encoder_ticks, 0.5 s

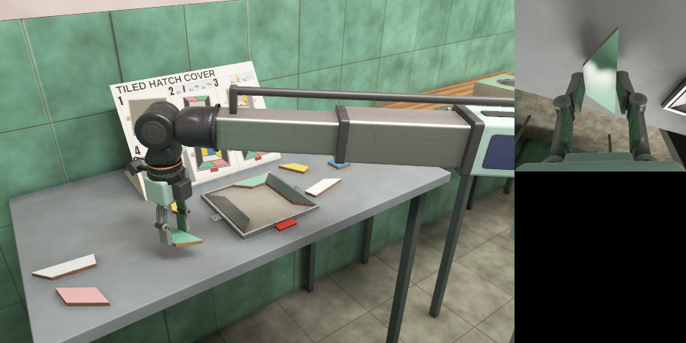R joints 37 93 184 184 0 -93 30, 712 -498 899, 0 -1 -100, -92 -39 0, 37. Torso joints 595. Base. Camera 930 160 1384, -47 -75 -47, -84 55 -3
2468,3105,184,184,2045,994,2389,37,595,0,0,2048

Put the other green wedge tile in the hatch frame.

2524,3110,140,140,2047,987,3045,32,595,0,0,2048
